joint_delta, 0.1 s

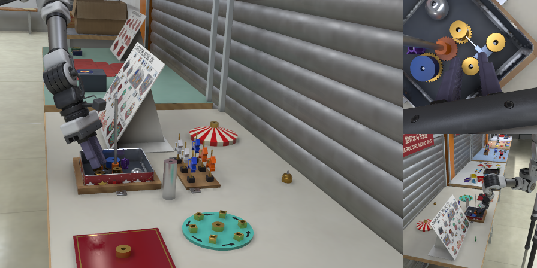R joints -53 108 127 142 142 43 100, 598 -72 47, 39 -24 -89, -52 -85 0, 22. Torso joints 677. Base. Camera 496 -1214 509, 29 90 -31, 96 -28 7

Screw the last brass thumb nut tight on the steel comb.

R512566548455423296766478 T501 B500500500
